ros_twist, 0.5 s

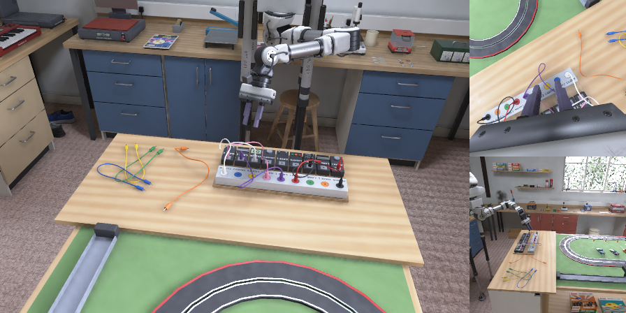R 816 -40 257, 49 -13 -86, -26 -97 -1, 28. Base. Camera 1890 70 890, -80 -12 -58, -17 99 2

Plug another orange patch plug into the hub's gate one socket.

twist: {linear: {x: 0.148, y: -0.232, z: -0.075}, angular: {x: -0.07, y: -0.23, z: -0.10}}
gripper: {position: 0.028}
cmd_vel: {linear: {x: 0.000, y: 0.000}, angular: {z: 0.000}}
